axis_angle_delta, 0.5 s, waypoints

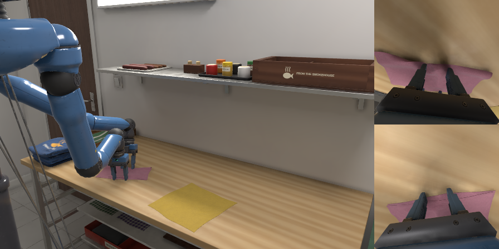R 468 -25 14, 2 0 -100, -43 90 -1, 50. L 576 25 17, -27 -12 -96, 41 -91 0, 49. Base. Camera -509 -1057 724, 80 51 -30, 53 -84 -2

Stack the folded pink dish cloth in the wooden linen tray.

right position: 0.0 0.0 -0.4; rotation: 0.93 0.35 0.05 0.7; gripper: 4.5
left position: 0.1 0.0 -0.4; rotation: -0.89 -0.44 0.10 0.6; gripper: 4.6
base: 0.0 0.0 0.0
